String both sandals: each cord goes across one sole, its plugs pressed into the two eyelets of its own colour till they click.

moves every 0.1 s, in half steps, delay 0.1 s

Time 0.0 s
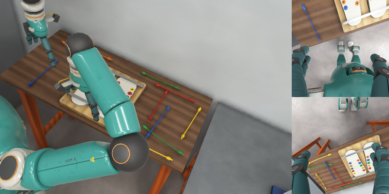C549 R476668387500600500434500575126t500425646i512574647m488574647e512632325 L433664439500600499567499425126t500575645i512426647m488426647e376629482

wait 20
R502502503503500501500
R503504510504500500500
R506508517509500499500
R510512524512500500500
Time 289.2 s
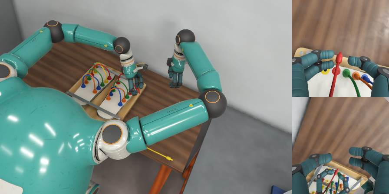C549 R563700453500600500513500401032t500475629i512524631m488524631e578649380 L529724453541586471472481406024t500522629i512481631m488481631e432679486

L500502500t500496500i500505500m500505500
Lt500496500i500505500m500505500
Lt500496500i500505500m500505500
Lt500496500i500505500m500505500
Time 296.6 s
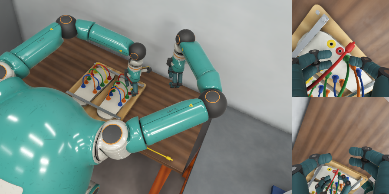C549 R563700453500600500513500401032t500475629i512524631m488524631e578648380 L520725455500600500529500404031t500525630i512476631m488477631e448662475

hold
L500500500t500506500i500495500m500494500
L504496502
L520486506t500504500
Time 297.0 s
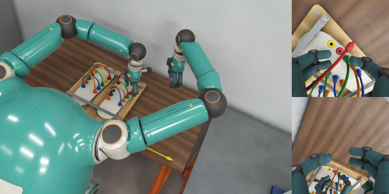C549 R563700453500600500513500401032t500475629i512524631m488524631e578648380 L520725455500600500529500404036t500527630i512474631m488474631e448662475

L537472511499504498500
L533454513494518487500
L520438514489532474500
L499436514487542466500
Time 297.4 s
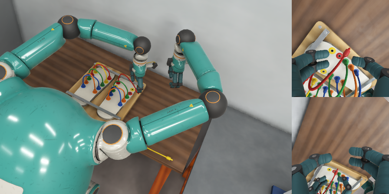C549 R563700453500600500513500401032t500475629i512524631m488524631e578648380 L527717457506600496520495402042t500530630i512471631m488471631e451660473

L487442510487544463500
L485450507489540467500
L488458503492532472500
L492468502495524477500
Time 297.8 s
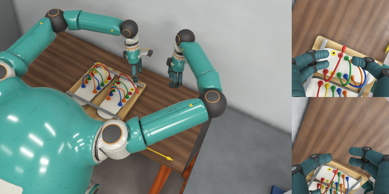C549 R563700453500600500513500401032t500475629i512524631m488524631e578648380 L525705459528594483487486402042t500530630i512471631m488471631e437661481

L494476501497518483500
L497488502499510491500
L498496501
hold
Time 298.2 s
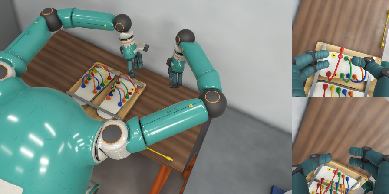C549 R563700453500600500513500401032t500475629i512524631m488524631e578648380 L524700459536591479475487404042t500530630i512471631m488471631e431662484

hold
L505526492499500503500t500495500i500504500m500505500
L510550482500502504500t500495499i500502499m500502499
L513566478500504504500t500494499i500503499m500503499
L513568478500504504500t500501500i500501500
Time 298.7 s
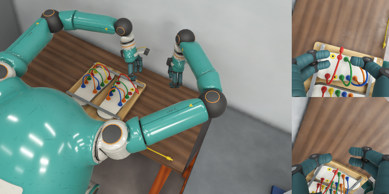C549 R563700453500600500513500401032t500475629i512524631m488524631e578648380 L525705457534591478474487404036t500527630i512473631m488473631e433665484

L511560479500504504500t500499499i500502499m500503499
L508544486500502504500t500497498i500504499m500505499
L503522493t500499500i500502500m500502500
Lt500499500
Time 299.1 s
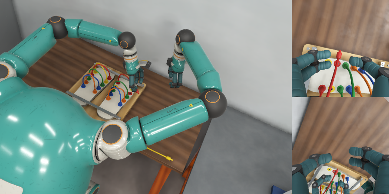C549 R563700453500600500513500401032t500475629i512524631m488524631e578648380 L528718453531593478472486405031t500524628i512476630m488476630e437671483

L500500500t500502501m500499501
Lt500501501
L500502500t500497501i500504501m500503501
L499516498t500495500m500505500
L497530499t500495500i500505500m500505500e495510503
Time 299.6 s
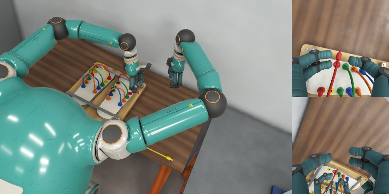C549 R563700453500600500513500401032t500475629i512524631m488524631e578648380 L528719453531593478472486405028t500523629i512478631m488478631e437671483

L498532497499498498500i500505500m500505500e495508503
L500526496t500498500i500505500m500505500e497514502
L501516497t500498500i500505500m500505500e504510500
L502508499t500497500i500505500m500505500
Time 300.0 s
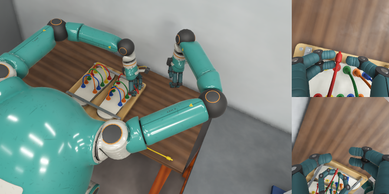C549 R563700453500600500513500401032t500475629i512524631m488524631e578648380 L527726452531592478473486405018t500519629i512484631m488484631e436674483

Lt500496500i500505500m500505500
Lt500496500i500505500m500505500
Lt500496500i500505500m500505500
Lt500496500i500505500m500505500
